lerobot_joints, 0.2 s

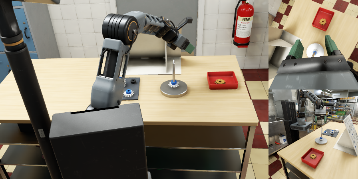R joints 35 25 92 -49 32 -111, 504 -400 1084, 26 -66 -70, -93 -37 0, 68. Torso joints 509. Base. Camera -736 -67 1747, 82 -5 -57, -11 -99 -8
{"j1.pos": 34.9, "j2.pos": 25.4, "j3.pos": 92.4, "j4.pos": -48.8, "j5.pos": 31.7, "j6.pos": -110.9, "grip.pos": 72, "t1.pos": 509.4, "forward.pos": 0.0, "left.pos": 0.0, "turn_left.pos": 0.0}

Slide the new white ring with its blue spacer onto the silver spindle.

{"j1.pos": 29.1, "j2.pos": 19.9, "j3.pos": 99.7, "j4.pos": -56.3, "j5.pos": 34.4, "j6.pos": -99.3, "grip.pos": 72, "t1.pos": 509.3, "forward.pos": 0.0, "left.pos": 0.0, "turn_left.pos": 0.0}
